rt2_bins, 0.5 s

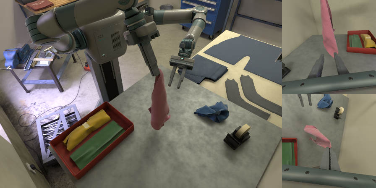R 730 -86 459, 48 8 -87, 86 15 48, 3. L 636 115 202, 49 -77 -40, -85 -53 -1, 38. Base. Camera 1130 -391 887, -58 35 -73, 56 83 -5

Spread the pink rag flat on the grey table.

0 126 133 136 128 126 130 255 128 127 129 121 126 137 180 128 128 128
